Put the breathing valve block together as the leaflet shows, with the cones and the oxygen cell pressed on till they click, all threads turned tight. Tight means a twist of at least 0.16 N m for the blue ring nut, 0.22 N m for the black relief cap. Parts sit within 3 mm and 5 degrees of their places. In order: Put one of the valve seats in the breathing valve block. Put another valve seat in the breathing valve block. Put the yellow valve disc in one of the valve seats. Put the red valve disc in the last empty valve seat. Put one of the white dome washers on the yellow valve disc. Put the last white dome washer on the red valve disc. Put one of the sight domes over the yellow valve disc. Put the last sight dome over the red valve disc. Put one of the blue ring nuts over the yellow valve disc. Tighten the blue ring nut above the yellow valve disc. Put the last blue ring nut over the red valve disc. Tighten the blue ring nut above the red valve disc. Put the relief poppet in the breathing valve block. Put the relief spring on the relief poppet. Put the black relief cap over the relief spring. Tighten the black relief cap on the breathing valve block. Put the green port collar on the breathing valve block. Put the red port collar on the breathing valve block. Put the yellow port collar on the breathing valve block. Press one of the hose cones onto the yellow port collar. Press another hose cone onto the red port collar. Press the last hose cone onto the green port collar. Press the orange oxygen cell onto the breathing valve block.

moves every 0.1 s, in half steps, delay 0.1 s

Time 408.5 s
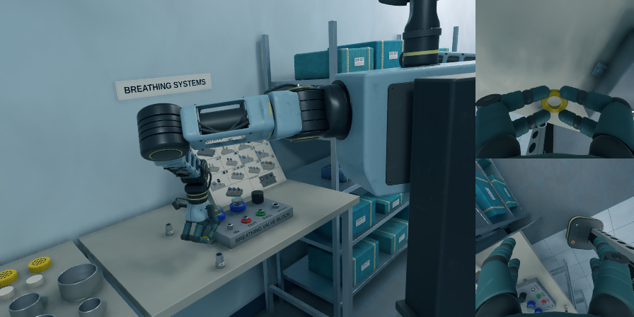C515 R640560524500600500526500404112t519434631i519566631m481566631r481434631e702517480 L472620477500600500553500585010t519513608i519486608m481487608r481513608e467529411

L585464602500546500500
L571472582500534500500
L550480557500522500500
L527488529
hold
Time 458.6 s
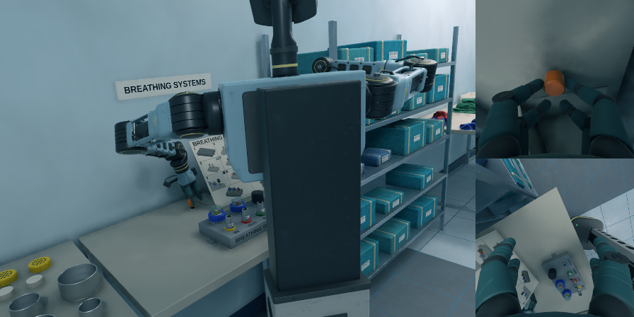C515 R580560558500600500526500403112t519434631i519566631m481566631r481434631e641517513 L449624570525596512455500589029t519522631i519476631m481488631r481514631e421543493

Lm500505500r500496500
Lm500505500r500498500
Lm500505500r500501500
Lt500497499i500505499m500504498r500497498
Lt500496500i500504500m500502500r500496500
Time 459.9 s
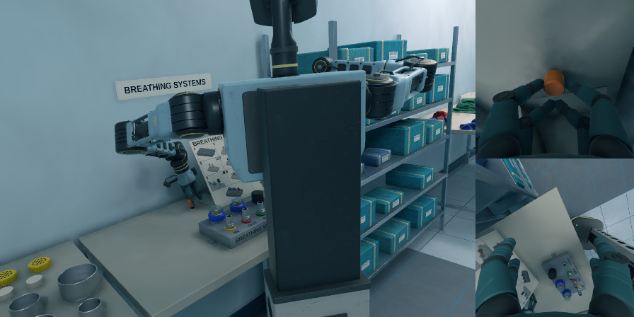C515 R580560558500600500526500403112t519434631i519566631m481566631r481434631e641517513 L449624570525596512455500589025t519520631i519478631m481495631r481507631e421543493

Lt500491497i500515495
hold
hold
L500480497
L500456497500502500500
L497418494500506500500
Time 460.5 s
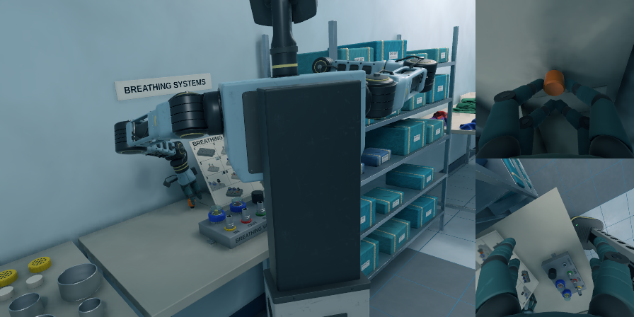C515 R580560558500600500526500403112t519434631i519566631m481566631r481434631e641517513 L449622570525596512455500590025t519520631i519479631m481496631r481507631e420542493

L493386490500512500500
L486368480500516500500
L475364468500520500500
L462374450500522500500
L459388433499524499500
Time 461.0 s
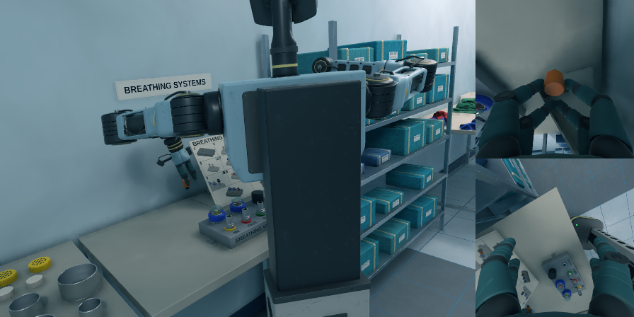C515 R580560558500600500526500403112t519434631i519566631m481566631r481434631e641517513 L445597566526596510465499594025t519520631i519479631m481496631r481507631e414533486

L486408417499526499500e466462437
L527428409499528499500
L575450417497530500500
L611470429497532500500
L631484446497532500500
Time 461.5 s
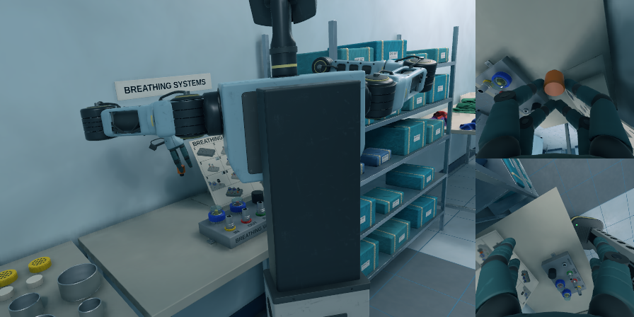C515 R580560558500600500526500403112t519434631i519566631m481566631r481434631e641518513 L449583551527596506482499598025t519520631i519479631m481496631r481507631e409528476

L639490454499532499500
L641494458499532499500
L641498461499532499500
L642500462499532499500
L644500464499532499500e547498581
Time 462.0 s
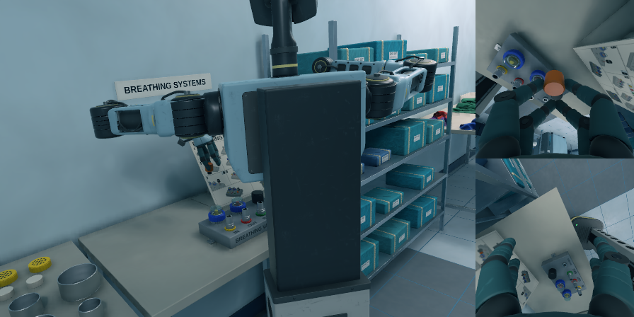C515 R580560558500600500526500403112t519434631i519566631m481566631r481434631e641517513 L480581541527596498507500600025t519520631i519479631m481496631r481507631e413528486

L644502464499530499500
L641506464499530499500
L639514465500528497500
L637526465500526497500
L632544467501524499500
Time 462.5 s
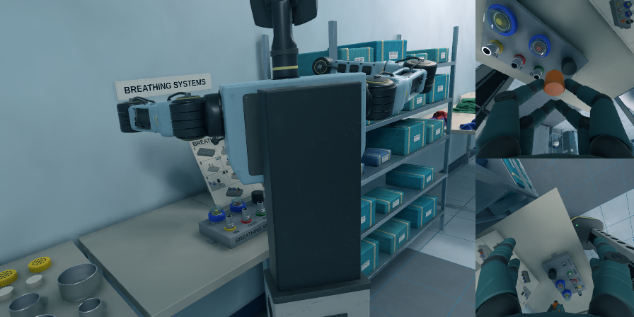C515 R580560558500600500526500403112t519434631i519566631m481566631r481434631e641518513 L509583534526596492528501596025t519520631i519479631m481496631r481507631e427529503

L623562468501524499500
L603588474501522499500
L577604478500518497500
L548596485500512497500
L522574491501508499500
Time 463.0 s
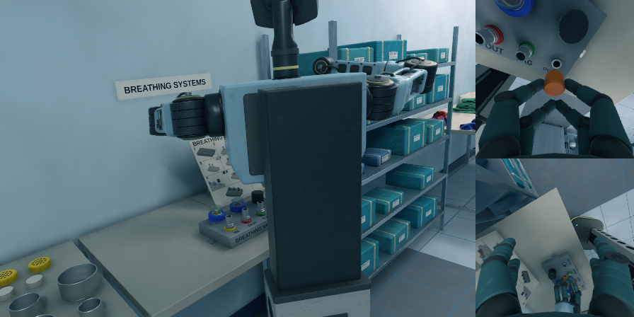C515 R580560558500600500526500403112t519434631i519566631m481566631r481434631e641518513 L530601529525596488542501591025t519520631i519479631m481496631r481507631e444537514

L507544496501504499500
hold
hold
hold
hold
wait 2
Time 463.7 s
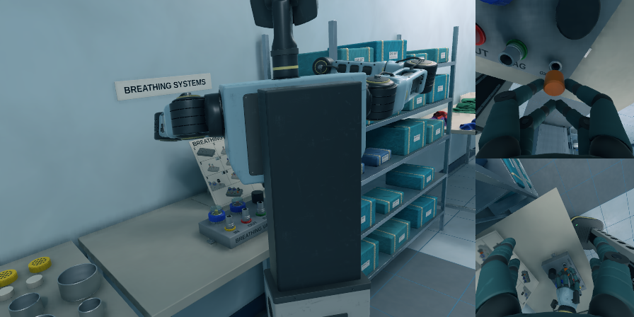C515 R580560558500600500526500403112t519434631i519566631m481566631r481434631e641518513 L531606529525596488544500590025t519520631i519479631m481496631r481507631e445540514

L496498499
hold
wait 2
L499508499
L499516499
L499524499
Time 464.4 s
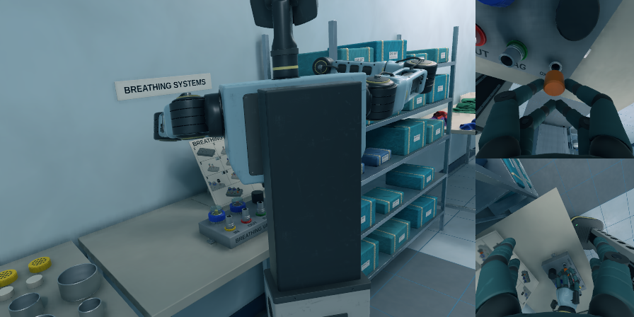C515 R580560558500600500526500403112t519434631i519566631m481566631r481434631e641518513 L531606529525596488544500590025t519520631i519479631m481496631r481507631e445540514

L499524499
L499526499
L499524499
L499520499
L499514499
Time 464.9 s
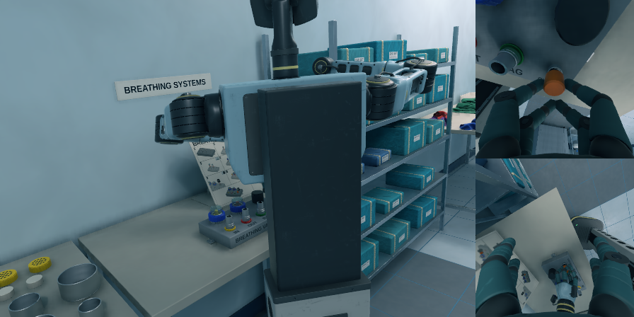C515 R580560558500600500526500403112t519434631i519566631m481566631r481434631e641518513 L531612529525596488544500590025t519520631i519479631m481496631r481507631e446543513

L497508497
hold
hold
hold
Lt499482493i500530486m500527482r500474484
L499500499t499468483i500546467m500541461r500459464
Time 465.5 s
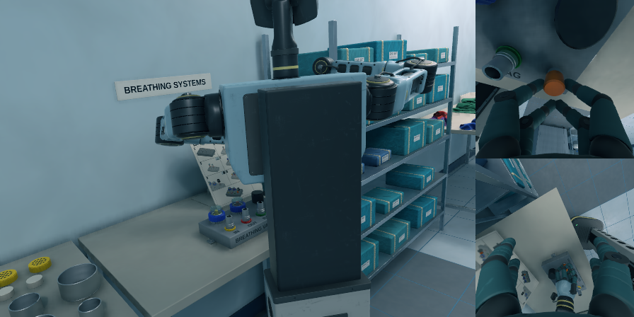C515 R580560558500600500526500403112t519434631i519566631m481566631r481434631e641518513 L531614529525596488544500590025t519520631i519479631m481496631r481507631e446544513

L499504499t500460473i500553450m500547443r500453446
L499508499i500553450r500453446
L497512497
L497516497t500462475
L497520497
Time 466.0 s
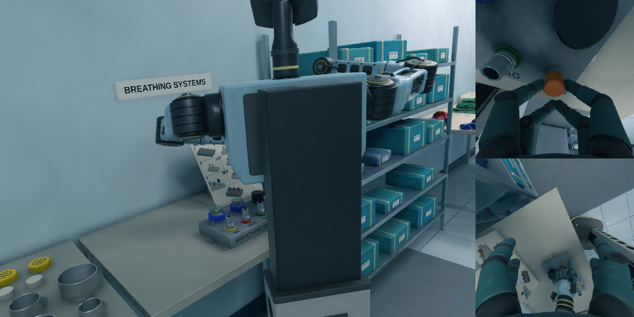C515 R580560558500600500526500403112t519434631i519566631m481566631r481434631e641518513 L531614529525596488544500590022t519518630i519480631m481498630r481506630e446544513

L497524497
L496528499t500461473i500553451
L496530499
hold
hold
